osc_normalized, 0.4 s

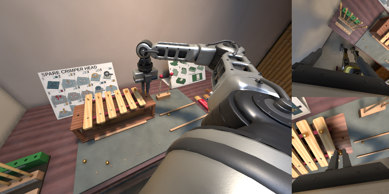R 396 -362 208, 0 0 -100, -45 -90 0, 13. L 371 291 454, 0 0 -100, 0 -100 0, 110. Base. Head -46 40. Camera 99 -61 521, 53 -55 -64, -72 -70 0

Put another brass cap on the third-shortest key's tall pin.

[0.460, 0.364, 0.085, -0.005, -0.012, 0.070, 1.00, 0.000, 0.000, 0.000, 0.000, 0.000, 0.000, -1.00, 0.000, 0.000, 0.000, 0.000, 0.000]
